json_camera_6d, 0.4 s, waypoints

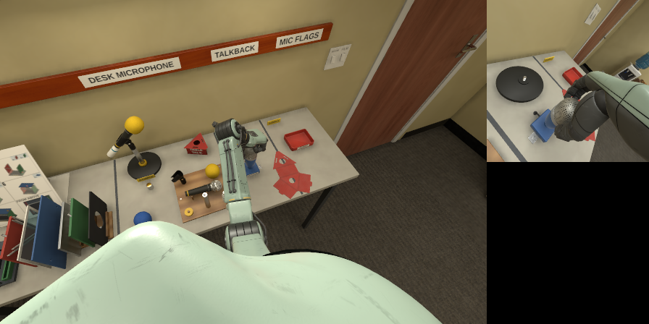R 34 -46 966, -1 56 83, 79 -51 35, 65, tips 20 14 149, 31 98 150, 9 98 150, -13 48 80. Base. Head 46 55. Camera 915, 0 -57 -82
{"arm": {"position": [0.034, -0.046, 0.966], "rotation": [-0.618, -0.652, 0.439, 0.786, -0.509, 0.351], "gripper": 0.065, "thumb": [0.020, 0.014, 0.149], "index": [0.031, 0.098, 0.150], "middle": [0.009, 0.098, 0.150], "ring": [-0.013, 0.048, 0.080]}, "base": [0.000, 0.000, 0.000], "head": [0.808, 0.967]}

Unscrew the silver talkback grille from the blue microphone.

{"arm": {"position": [0.033, -0.046, 0.966], "rotation": [-0.055, -0.823, 0.566, 0.998, -0.047, 0.030], "gripper": 0.065, "thumb": [0.020, 0.014, 0.149], "index": [0.030, 0.098, 0.150], "middle": [0.009, 0.099, 0.149], "ring": [-0.013, 0.049, 0.079]}, "base": [0.000, 0.000, 0.000], "head": [0.808, 0.966]}
